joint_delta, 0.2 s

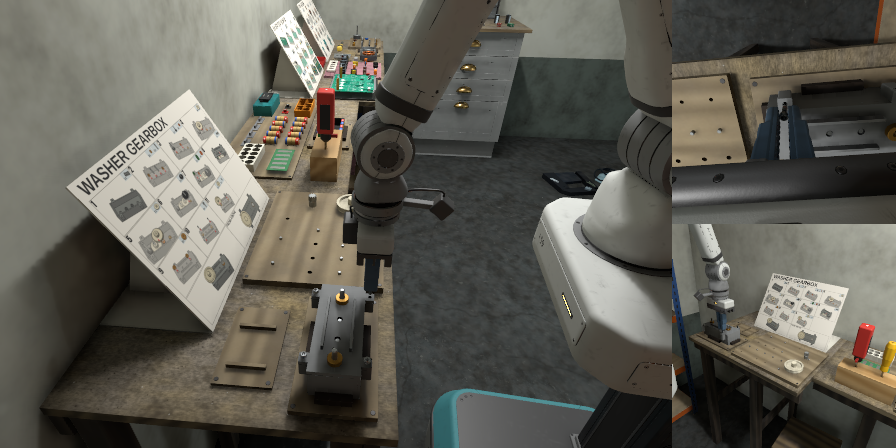R joints -15 28 128 0 24 10, 452 103 85, 0 0 -100, -8 100 0, 8. Torso joints 541. Base. Camera 429 581 517, 13 -81 -57, -99 -17 1

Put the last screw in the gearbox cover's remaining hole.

R500504501501496500498 B500500500
